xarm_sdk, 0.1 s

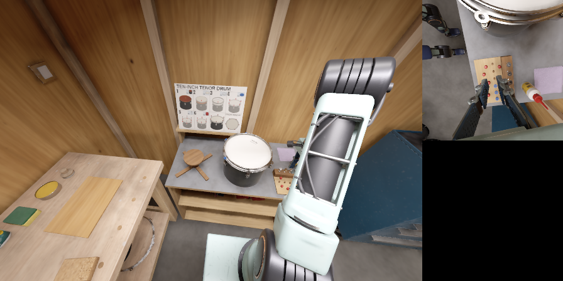R 467 -249 170, -1 1 -100, 99 12 -1, 22. Base. Camera 0 144 808, 70 7 -71, 11 -99 0
arm.set_servo_cartesian([467.4, -249.1, 169.6, -179.7, -0.4, 97.1])
arm.set_gripper_position(137)
base.move(0.0, 0.0, 0.0)

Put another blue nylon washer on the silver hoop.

arm.set_servo_cartesian([468.2, -294.3, 127.6, -179.7, 0.1, 93.6])
